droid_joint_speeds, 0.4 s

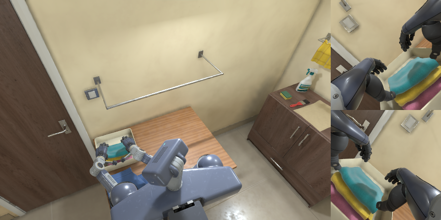R joints -35 34 -11 69 -31 -47 41, 591 156 919, 45 14 -88, 84 25 47, 71, tips 15 4 124, 21 90 126, 4 90 125, -13 90 122, -28 90 108. L joints 10 17 18 92 39 -59 -47, 586 293 918, 46 -10 -88, -86 20 -48, 71, tips 15 -4 124, 21 -90 125, 4 -90 125, -13 -90 121, -27 -90 109. Torso joints 604. Base. Camera -284 152 2159, 65 -23 -72, -34 -94 0

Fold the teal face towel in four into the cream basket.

[0.08, 0.31, 0.10, 0.21, 0.59, -0.67, -0.54, 0.24, 0.000, 0.000, 0.000, 0.000, 0.000, 0.000, 0.000, 0.000, 0.000, 0.000, 0.000, 0.000, 0.000, 0.000, 0.000, 0.00, 0.50, 0.01, 0.10, -0.47, -0.78, 0.48, 0.25, 0.000, 0.000, 0.000, 0.000, 0.000, 0.000, 0.000, 0.000, 0.000, 0.000, 0.000, 0.000, 0.001, -0.003, -0.001, 0.001, 0.000, 0.000, 0.000]
